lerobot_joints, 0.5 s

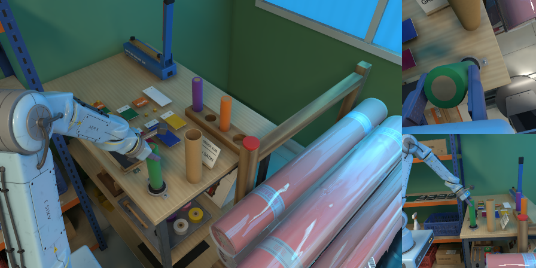R joints -56 18 -19 126 -65 27 -86, 461 227 178, 57 -10 -82, -17 -99 0, 48. Torso joints 542. Base. Camera 124 -365 917, 47 54 -69, 75 -66 0
{"j1.pos": -56.4, "j2.pos": 17.8, "j3.pos": -19.2, "j4.pos": 125.8, "j5.pos": -65.2, "j6.pos": 27.4, "j7.pos": -86.3, "grip.pos": 67, "t1.pos": 541.8, "forward.pos": 0.0, "left.pos": 0.0, "turn_left.pos": 0.0}

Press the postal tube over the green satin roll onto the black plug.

{"j1.pos": -54.7, "j2.pos": 17.5, "j3.pos": -18.8, "j4.pos": 125.2, "j5.pos": -64.1, "j6.pos": 27.2, "j7.pos": -88.6, "grip.pos": 82, "t1.pos": 541.8, "forward.pos": 0.0, "left.pos": 0.2, "turn_left.pos": 0.0}
